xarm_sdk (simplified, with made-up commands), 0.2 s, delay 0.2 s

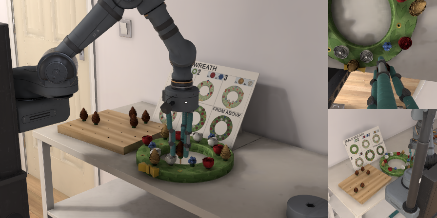R 337 -376 99, 0 0 -100, 82 -57 0, 31. Camera -645 -1271 649, 68 67 -30, 70 -71 1
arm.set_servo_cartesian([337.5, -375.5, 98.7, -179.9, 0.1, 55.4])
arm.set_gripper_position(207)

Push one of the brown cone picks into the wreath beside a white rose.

arm.set_servo_cartesian([336.9, -375.0, 64.1, -180.2, 0.1, 55.4])
arm.set_gripper_position(171)
